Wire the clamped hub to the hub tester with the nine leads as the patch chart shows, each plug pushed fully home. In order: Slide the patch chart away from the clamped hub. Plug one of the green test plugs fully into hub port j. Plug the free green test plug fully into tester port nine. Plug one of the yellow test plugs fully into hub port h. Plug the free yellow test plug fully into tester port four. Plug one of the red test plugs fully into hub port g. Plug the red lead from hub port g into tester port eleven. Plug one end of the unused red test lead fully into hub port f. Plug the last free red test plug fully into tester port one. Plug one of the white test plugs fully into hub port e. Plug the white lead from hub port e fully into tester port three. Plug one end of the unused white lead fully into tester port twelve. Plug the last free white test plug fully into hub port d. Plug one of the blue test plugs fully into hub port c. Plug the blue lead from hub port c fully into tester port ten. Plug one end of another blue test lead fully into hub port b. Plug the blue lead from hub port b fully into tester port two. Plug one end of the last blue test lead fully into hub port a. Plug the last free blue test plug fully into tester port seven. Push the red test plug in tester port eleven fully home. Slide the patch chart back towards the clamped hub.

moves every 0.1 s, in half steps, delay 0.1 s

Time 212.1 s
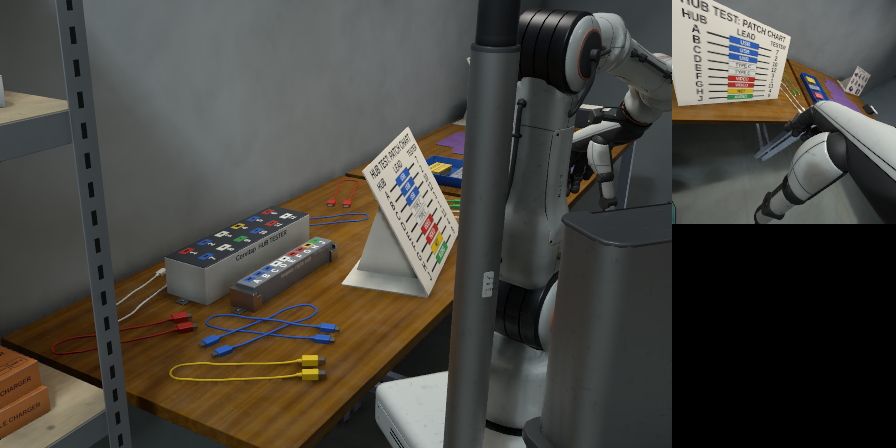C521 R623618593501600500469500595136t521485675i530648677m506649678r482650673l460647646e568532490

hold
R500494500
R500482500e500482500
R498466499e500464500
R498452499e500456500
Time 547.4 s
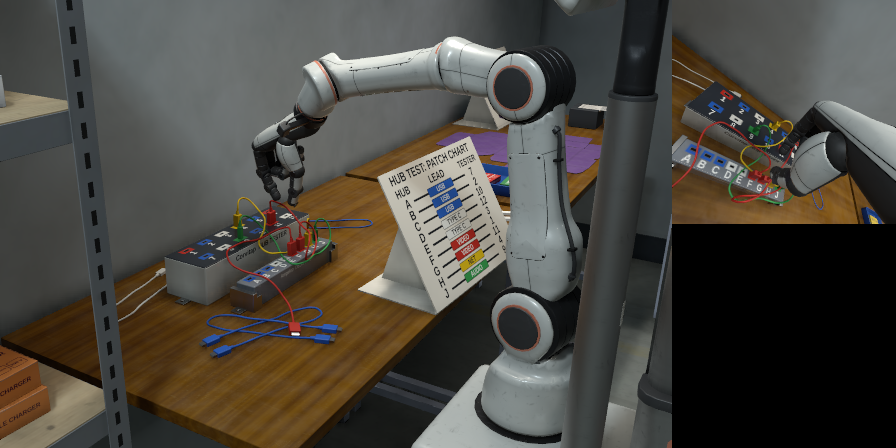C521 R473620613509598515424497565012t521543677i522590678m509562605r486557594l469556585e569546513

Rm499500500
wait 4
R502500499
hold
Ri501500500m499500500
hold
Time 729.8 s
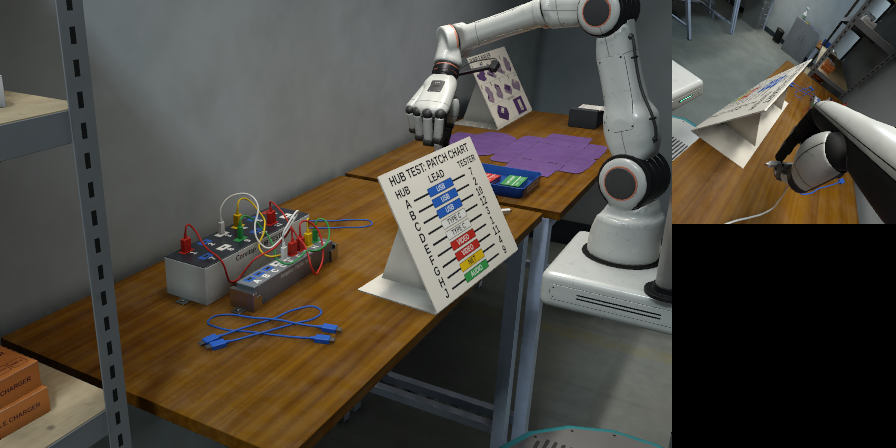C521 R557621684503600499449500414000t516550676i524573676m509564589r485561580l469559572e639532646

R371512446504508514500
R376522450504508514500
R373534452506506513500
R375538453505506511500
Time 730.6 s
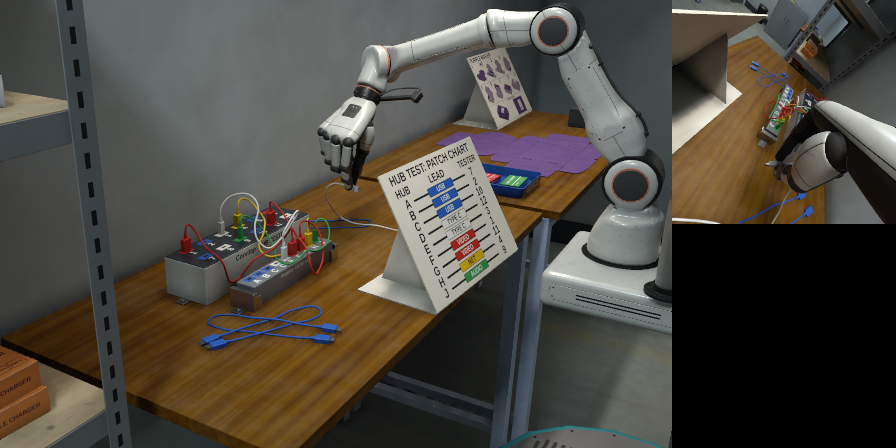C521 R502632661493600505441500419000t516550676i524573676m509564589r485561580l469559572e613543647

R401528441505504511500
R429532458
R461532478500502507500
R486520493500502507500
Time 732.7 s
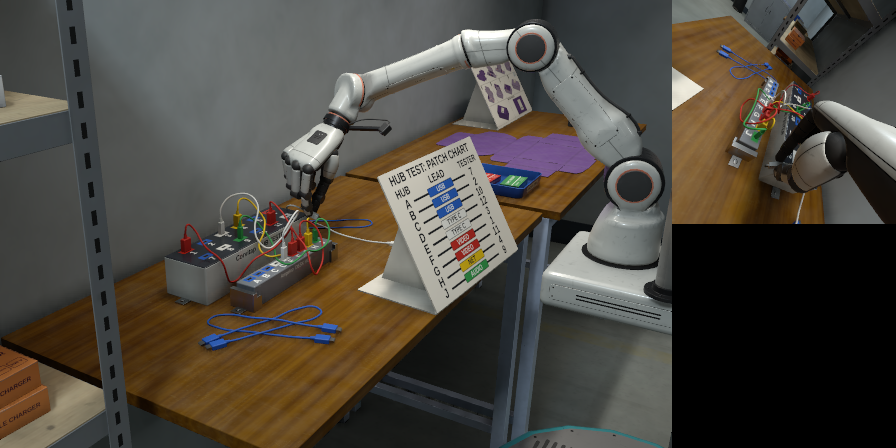C521 R485644652488599503434494425000t515549676i524572676m509564589r485561580l469559572e603550646

R499522503498500494500t504517495
R498524504497500492500
R495520503494500492500
R495514503494500492500
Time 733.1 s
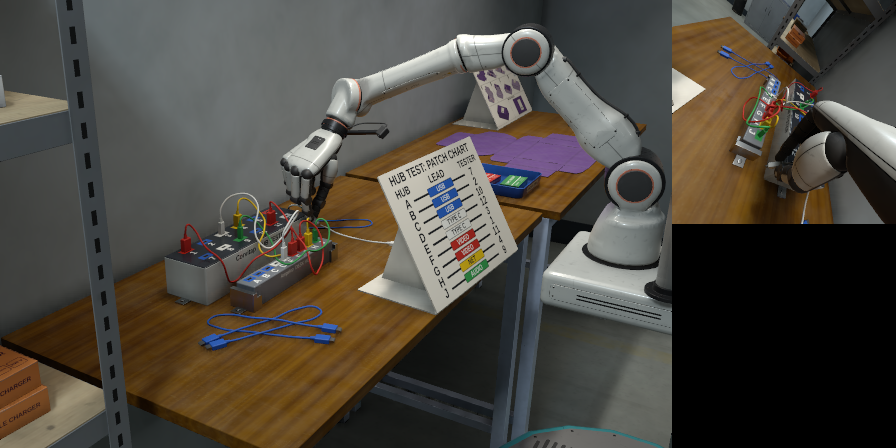C521 R485648652493600501433495426000t515548676i524571676m509564589r485561580l469559572e600554647

R497512502497500492500
R498512504497498492500
R503510501
R509504496
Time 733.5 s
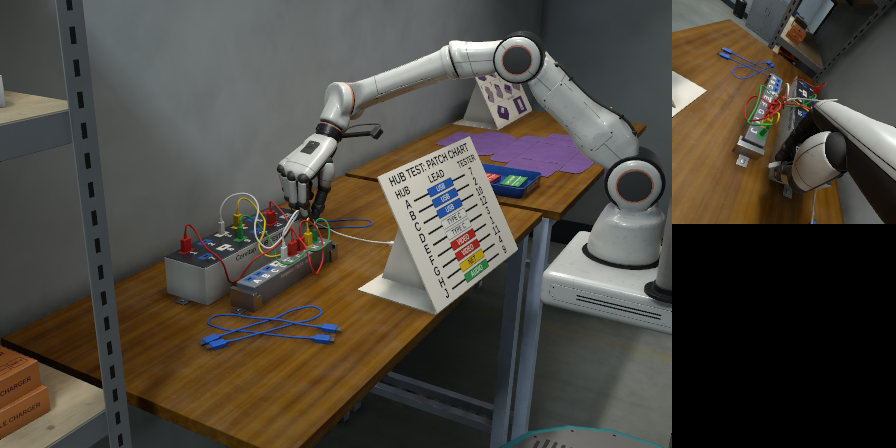C521 R485650652499600498433497426000t515548676i524571676m509564589r485561580l469559572e597557648

R515496490
R517490489t505515496i502490495
R513474494500500500500t506512497i502493497
R508454497
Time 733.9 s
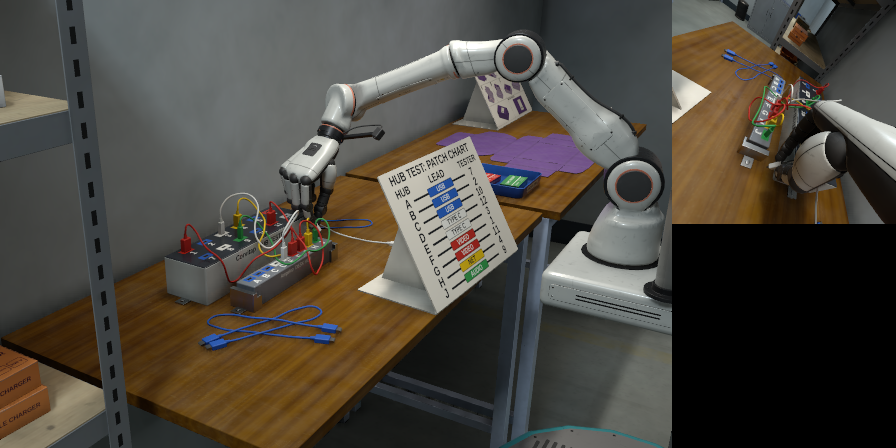C521 R487650651499600498433497425000t514549676i524571676m509564589r485561580l469559572e600554647

R503428498500504500500i501492497
R501406497500510500500
R493388500503522501500t505513497i501491496
R487384502504534499500t505515496i502488495
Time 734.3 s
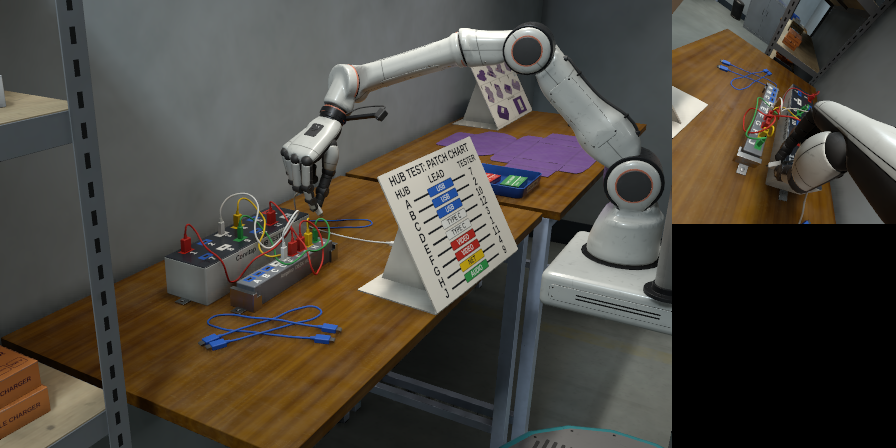C521 R487633650498600498429497430000t515549676i524572676m509564589r485561580l469559572e605548644

R481386503504540499500t505516495i502487494
R482396505506544501500t505517495i502486494
R483432504504550502500
R485464503504556502500
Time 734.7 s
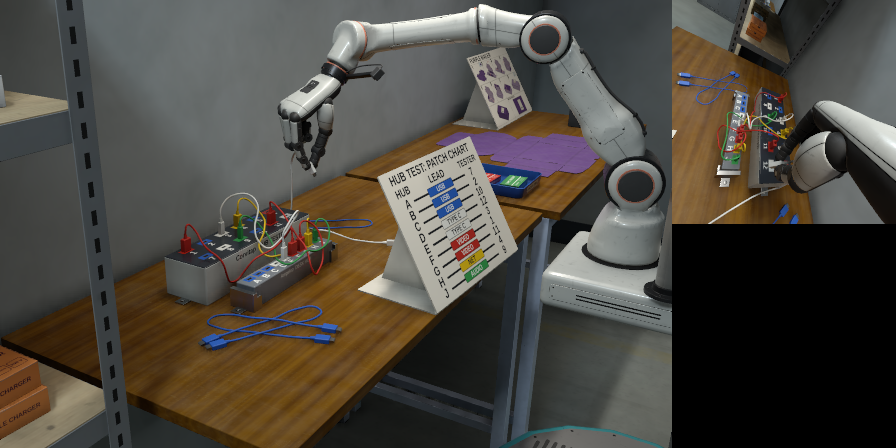C521 R483610651498600502411499455000t515549676i524572676m509564589r485561580l469559572e611543640

R487492502504558502500
R487498502504558502500
R489500502506556501500
R489500502506556501500
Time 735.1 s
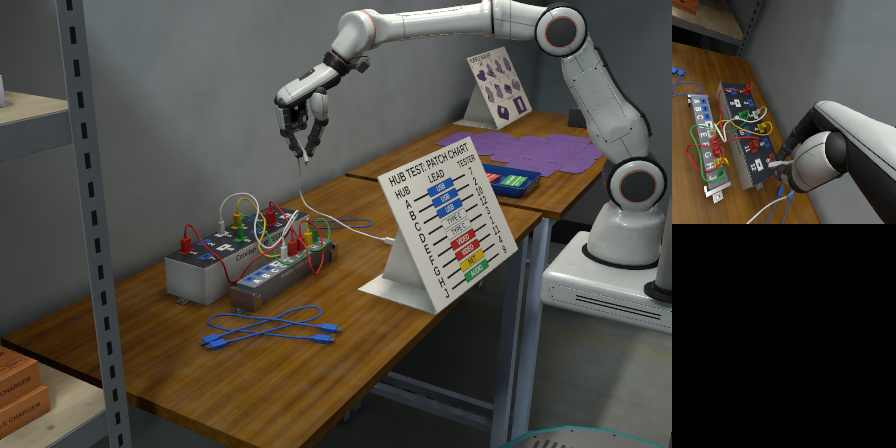C521 R479608652499600503400499497000t515549676i524572676m509564589r485561580l469559572e615540634

R489500502506554501500
R487506502509556499500
R484512501513556498500
R484530498527550497500
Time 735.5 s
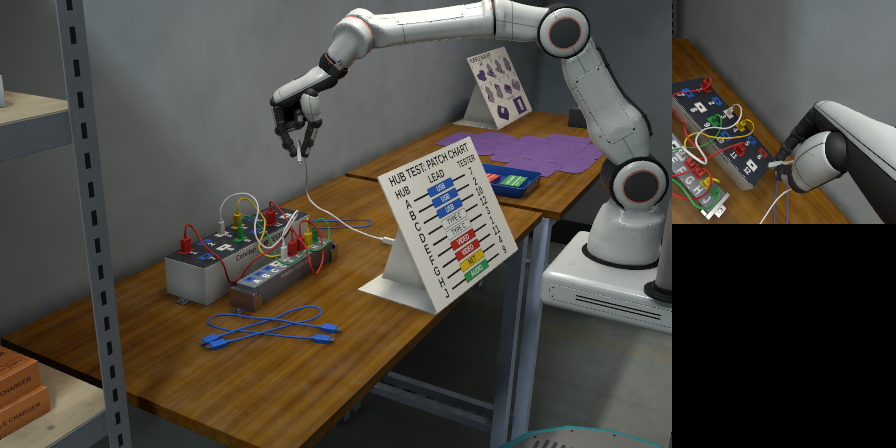C521 R476608652501600506408498539000t515549676i524572676m509564589r485561580l469559572e610542629

R484546498541538492500
R482556495544532487500
R482554495543526486500
R485554495542522484500
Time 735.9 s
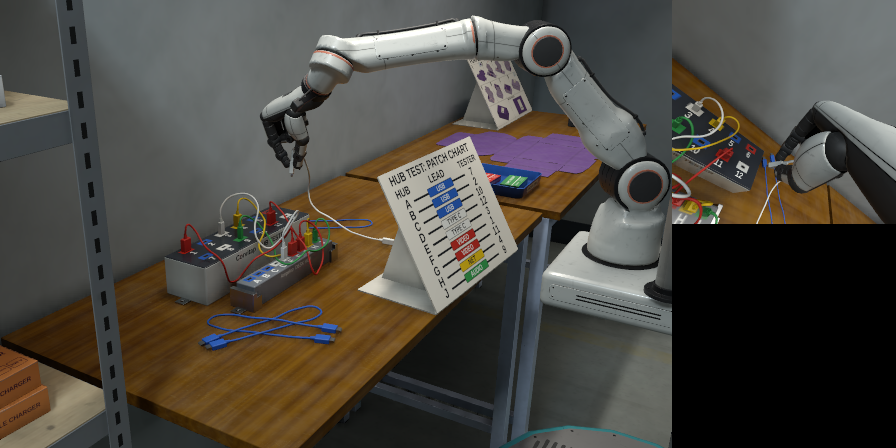C521 R472617653511595530422489562000t515549676i524572676m509564589r485561580l469559572e596554621

R488560496537520483500
R489568498531518485500t507517495
R492566498523514487500
R500552500513508491500
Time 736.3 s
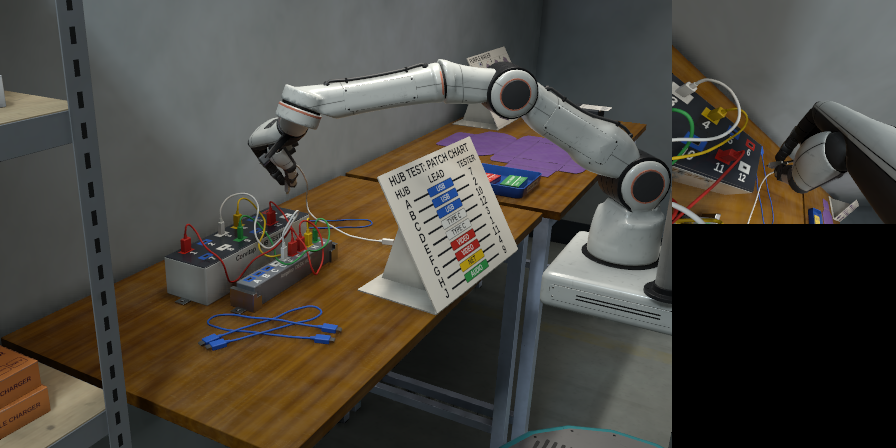C521 R469629653526583549431481569000t515549676i524572676m509564589r485561580l469559572e581576615

R506534501
R506516501
R504504499500498500500
hold
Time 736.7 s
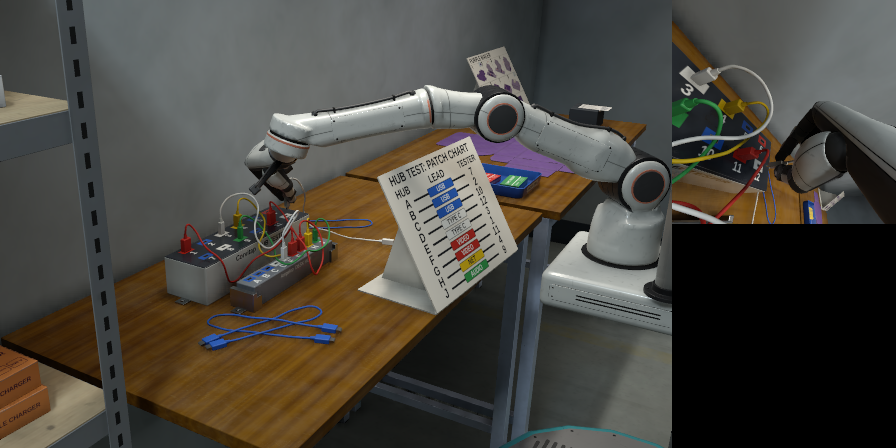C521 R469635653529581551432480570000t515549676i524572676m509564589r485561580l469559572e580579614

hold
R504498502
R504498502497502502500
R505496504488506508500
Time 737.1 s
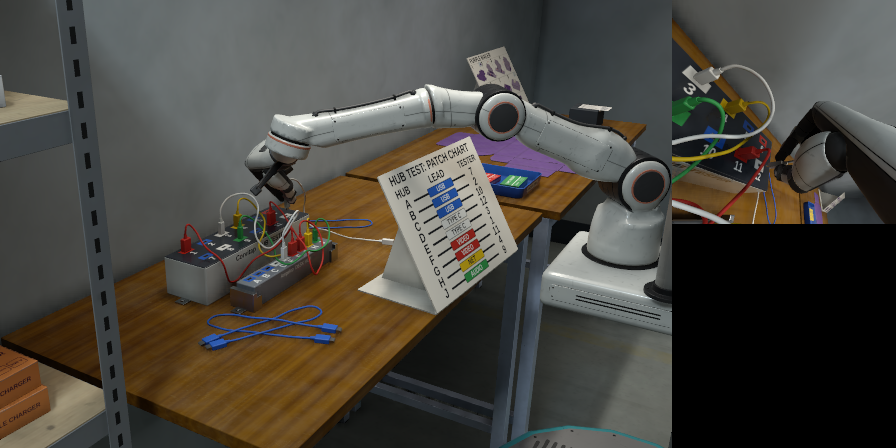C521 R469636653529581551431480570000t515549676i524572676m509564589r485561580l469559572e580578614

R506496506480508513500
R507496507474510519500
R506498506474510519500
R505502504483506514500
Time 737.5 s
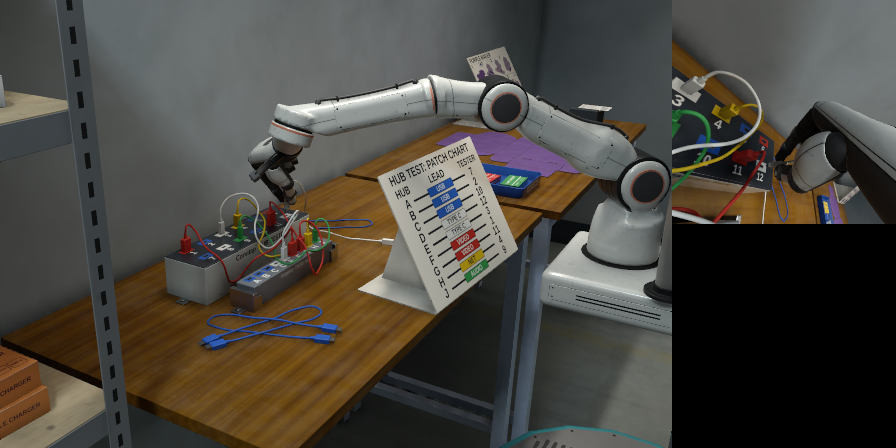C521 R470636653522590537438484577000t515549676i524572676m509564589r485561580l469559572e583571618

R504508502492504506500
R503510498
R503506501
R505502504
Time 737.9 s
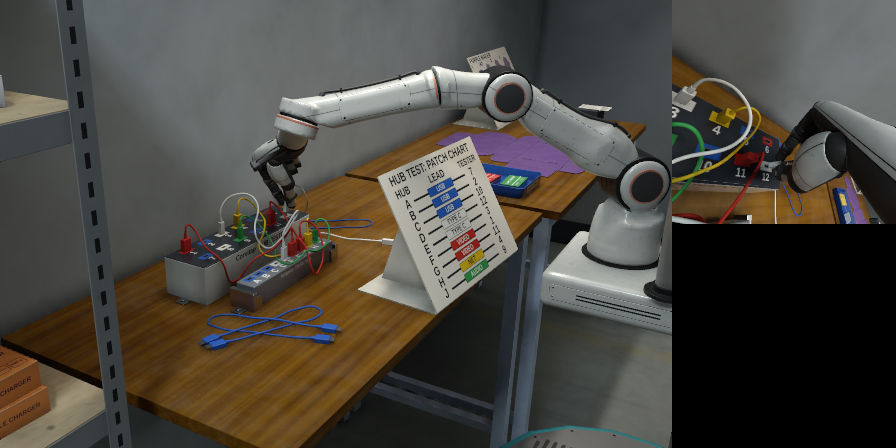C521 R470638653520593531441486579000t515549676i524572676m509564589r485561580l469559572e584570619

R506498506
R505498504503500501500
R503500501509500496500
R497504492522498486500
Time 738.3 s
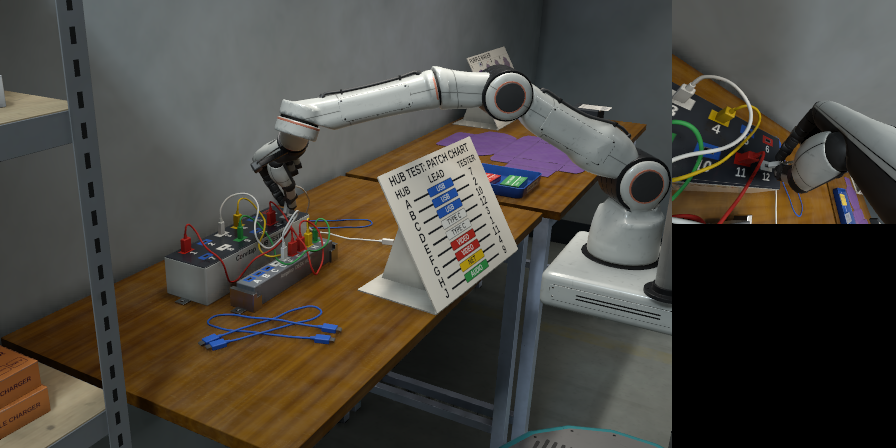C521 R470639654520592533441485579000t515549676i524572676m509564589r485561580l469559572e583571618

R493508486528500481500
R493510483526500485500
R498508489517500489500
R502504496508500494500
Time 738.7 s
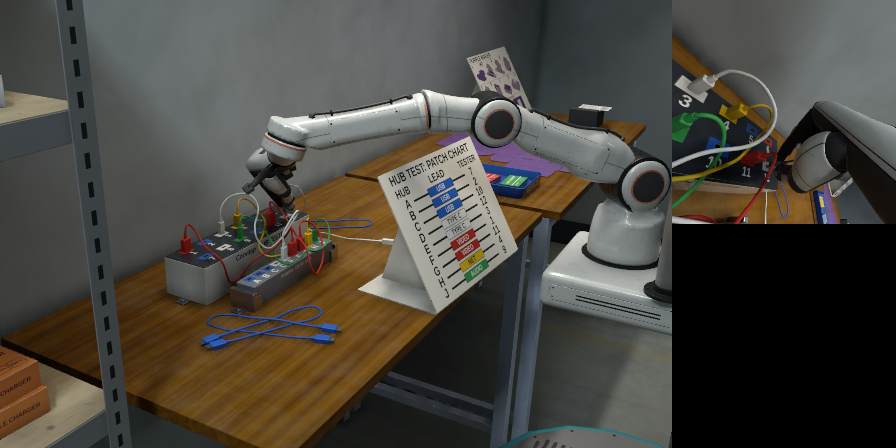C521 R469639652529583548438478575000t515549676i524572676m509564589r485561580l469559572e576586613

hold
hold
hold
hold
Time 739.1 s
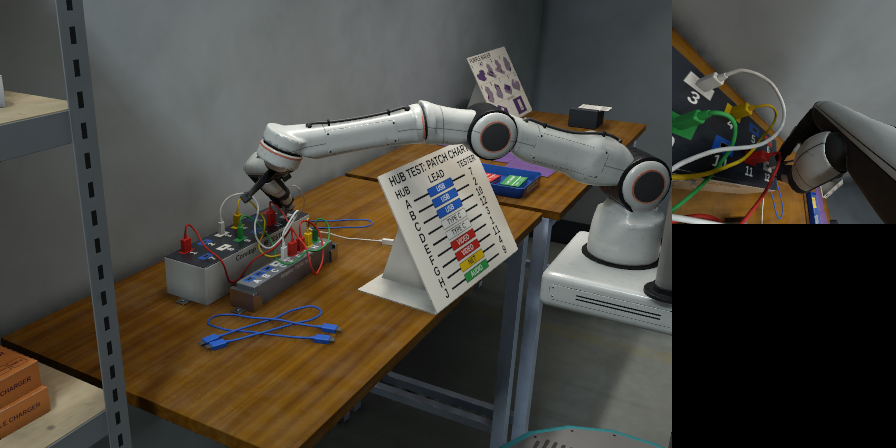C521 R469639652530581550438477575000t515550676i524572676m509564589r485561580l469559572e576588613

R507502503489502505500
R508500504477502513500
R508498509470504520500
R510498508467504522500
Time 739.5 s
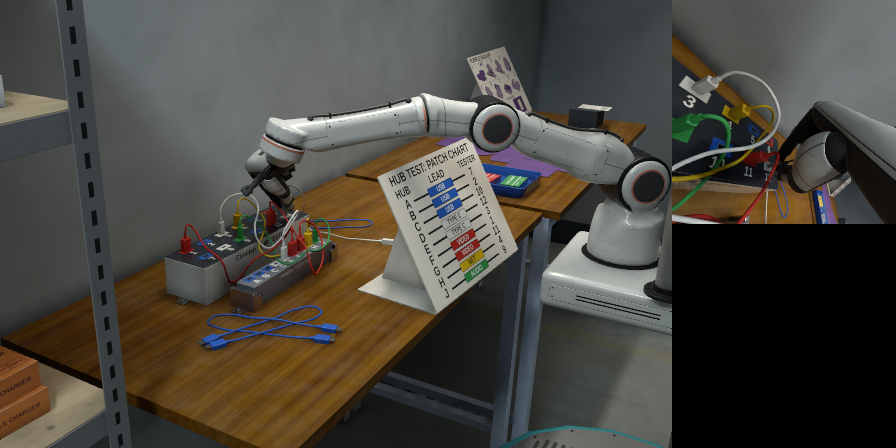C521 R469639652526587541440481578000t515550676i524572676m509564589r485561580l469559572e580578616

R508500509467504519500t508516496
R507498507473504518500
R505500504483502511500
R504500499493500504500
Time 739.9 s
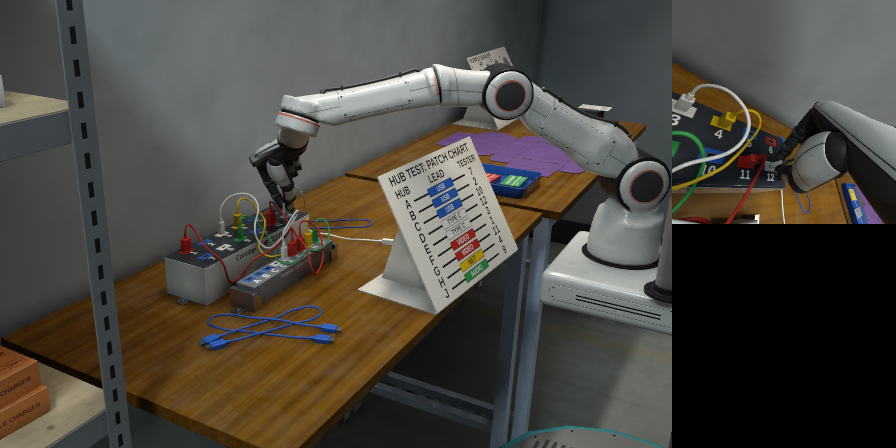C521 R469639653514597521444490582000t515550676i524572676m509564589r485561580l469559572e586566621

hold
hold
hold
R502504499t509520494i503482492
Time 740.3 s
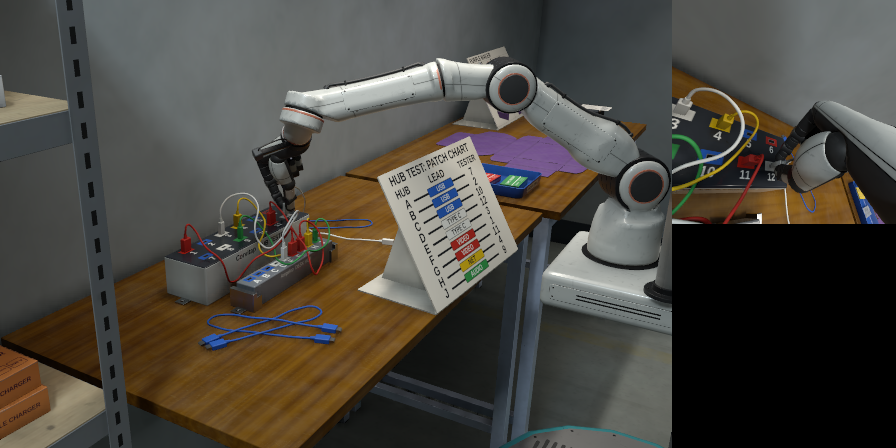C521 R469639653513597520444491583000t515550676i524572676m509564589r485561580l469559572e586566621

R502508499t510532488i505471485m500500501l501500501
R503510498501500502500t511536486i507468482
R504512499i507467482m501500500
R505514497m500500499
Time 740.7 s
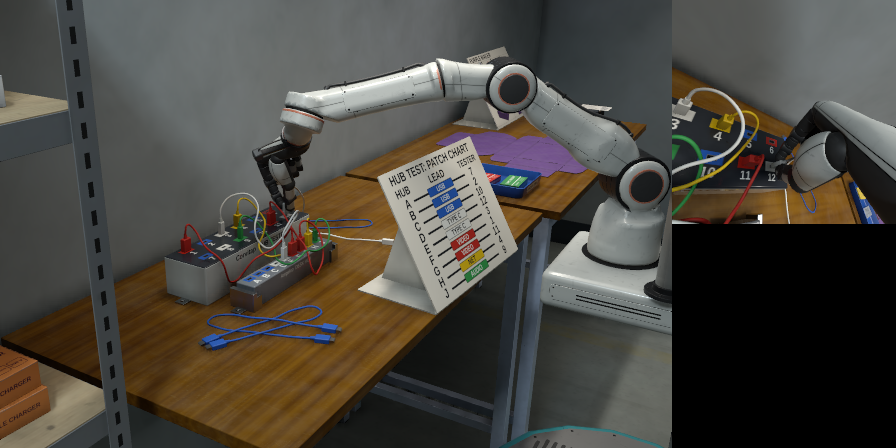C521 R469640653512597520444490582000t513551675i524572676m509564590r485561580l469559573e586565621

R505516497502500499500t513535486
R505520497
R505522497500500500500
hold
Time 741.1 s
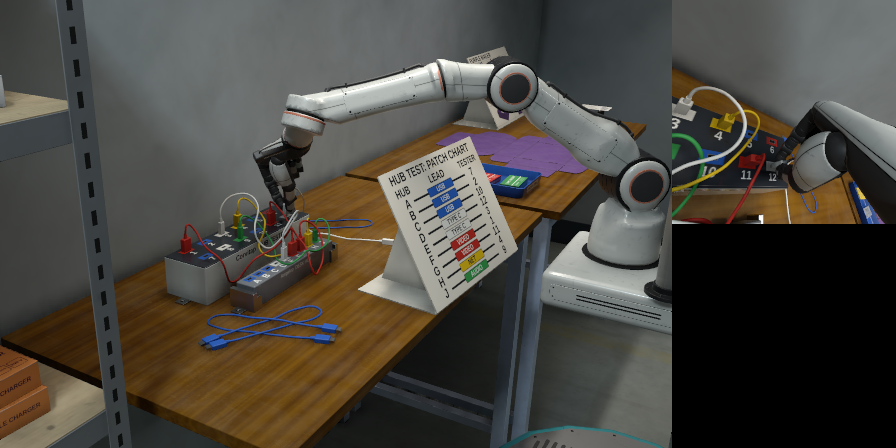C521 R469641652512597521445489582000t513551675i524571676m509564589r485561580l469559573e586565621

hold
R504510499t514532488i506470484l500500499
R504504499t513528491i505475488
R504500499t513524493i504478490
R504496499t513522494i504480491l501500500
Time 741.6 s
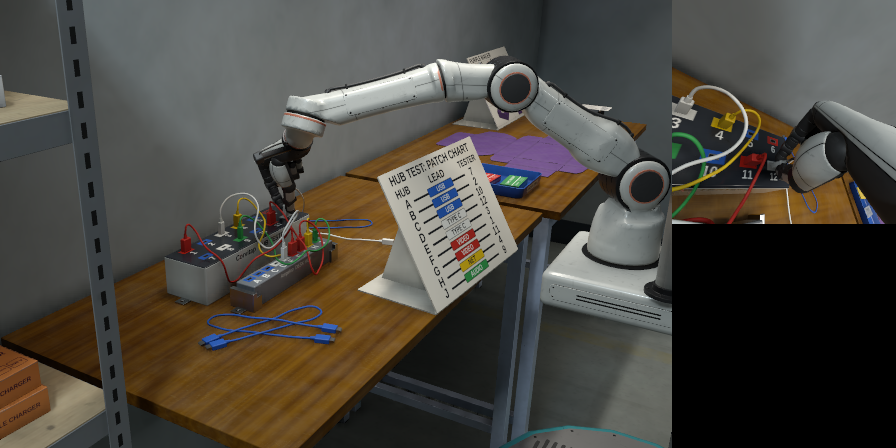C521 R469640652512597521445489583000t514551676i524572676m509564589r485561579l468559572e587565621

R504496499t512520494i503481492
R504496499t512519494i503482492
Rt512518495i503483493
Ri503484493
